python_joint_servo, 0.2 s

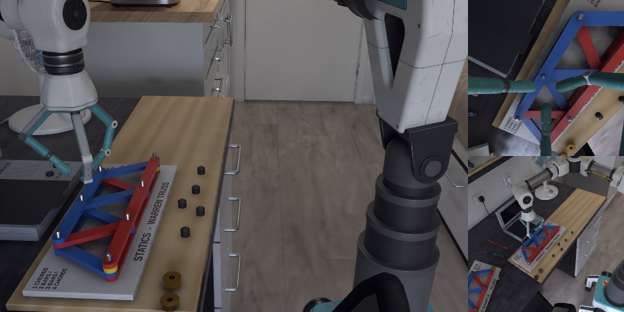R joints 104 21 -103 76 -81 81 67, 611 -10 87, 0 0 -100, -97 23 0, 32, tips 0 -22 167, 19 11 167, -19 11 167. Torso joints 256. Base. Camera 495 778 513, -16 -88 -44, -98 19 0
arm.servo_j([1.814, 0.372, -1.804, 1.332, -1.419, 1.411, 1.172])
arm.gripper.move(0.032)
arm.move_thumb(0.000, -0.022, 0.167)
arm.move_index(0.019, 0.011, 0.167)
arm.move_middle(-0.019, 0.011, 0.167)
torso.move(0.256)
base.move(0.000, 0.000, 0.000)

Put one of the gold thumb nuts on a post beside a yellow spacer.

arm.servo_j([1.827, 0.372, -1.796, 1.331, -1.409, 1.428, 1.170])
arm.move_thumb(0.000, -0.023, 0.167)
